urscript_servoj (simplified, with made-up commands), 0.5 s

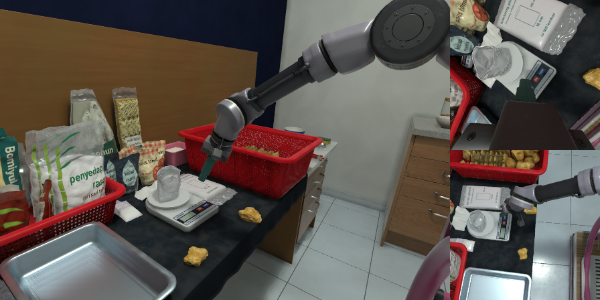R joints -86 72 6 52 -18 34 61, 244 780 139, 1 44 -90, 41 -82 -39, 0. Camera -331 322 472, 79 52 -31, 56 -82 5
servoj([-1.5035, 1.2645, 0.0968, 0.9082, -0.3141, 0.6019, 1.0566])
rq_move(255)

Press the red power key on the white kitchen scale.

servoj([-1.5112, 1.3400, 0.0917, 0.8494, -0.3086, 0.5827, 1.0638])
